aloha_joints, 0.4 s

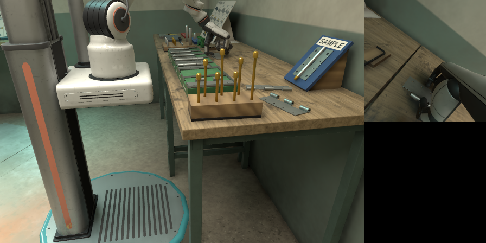R joints -51 38 92 -64 44 83, 576 483 817, 0 2 -100, 100 -7 0, 19, tips 24 38 154, 24 95 156, 9 61 99, -14 57 88, -30 56 79. Torso joints 471. Base. Camera 165 -906 1118, 13 89 -43, 99 -16 -2
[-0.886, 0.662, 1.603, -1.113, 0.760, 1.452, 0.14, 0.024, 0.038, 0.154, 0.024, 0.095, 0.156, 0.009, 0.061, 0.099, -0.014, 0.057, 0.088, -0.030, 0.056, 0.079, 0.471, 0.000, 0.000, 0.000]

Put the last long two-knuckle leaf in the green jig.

[-0.887, 0.633, 1.602, -1.087, 0.788, 1.405, 0.03, 0.025, 0.053, 0.149, 0.026, 0.082, 0.150, 0.009, 0.061, 0.093, -0.015, 0.058, 0.083, -0.030, 0.058, 0.075, 0.471, 0.000, 0.000, 0.000]
